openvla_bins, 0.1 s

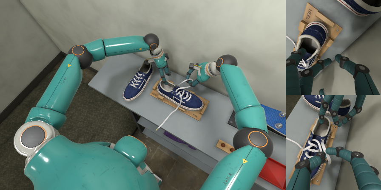R 230 -89 852, -34 11 93, 20 -96 19, 14, tips 0 -16 146, 12 -8 133, -12 37 146. L 133 -131 926, 42 42 81, 3 -89 45, 37, tips 0 12 146, 12 -72 146, -12 -12 146. Base. Camera 1693, -10 -42 -90

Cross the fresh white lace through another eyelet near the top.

130 128 131 129 124 121 27 128 128 128 128 128 128 128 128 128 129 131 126 132 131 138 75 128 128 128 128 128 128 128 128 128 128 128 128
